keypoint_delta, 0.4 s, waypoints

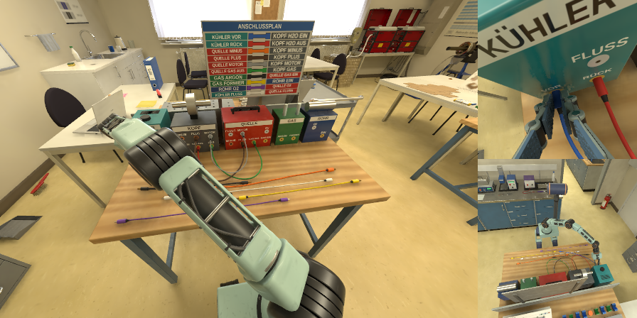R -460 489 611, -21 81 55, 98 15 15, 14. Base. Head -9 41. Camera 547, 0 66 75, 100 0 0

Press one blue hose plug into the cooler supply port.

R500499498491499499513501502 B500500500 E501500
